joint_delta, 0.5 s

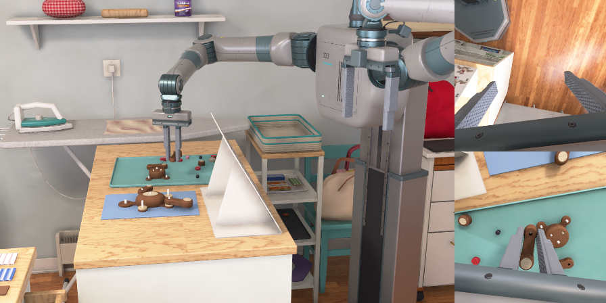R joints 83 68 -99 113 -98 77 -3, 513 -413 89, 0 0 -100, 75 -66 0, 24. L joints -5 113 23 120 -62 93 -144, 407 455 398, 0 0 -100, 0 100 0, 128. Torso joints 800. Base. Camera 1360 1517 736, -46 -84 -29, -87 48 -1

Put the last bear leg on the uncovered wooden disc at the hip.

R499327513435501515919499 L502499500501500501500500 B500500500
